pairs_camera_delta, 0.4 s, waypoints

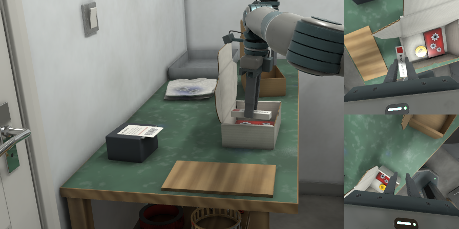R 329 -180 1571, 3 98 20, 98 -7 20, 30. L 220 -9 1281, -2 93 36, 43 -32 84, 25. Base. Camera 543, -7 -94 -32

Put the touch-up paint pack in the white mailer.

R: position x=+0 y=+0 z=+1 | L: position x=-16 y=+14 z=+77 rotation rx=+0.1 ry=+1.8 rz=+0.6 grip=-3 | base forward=+0 left=+0 turn_left=+0.0
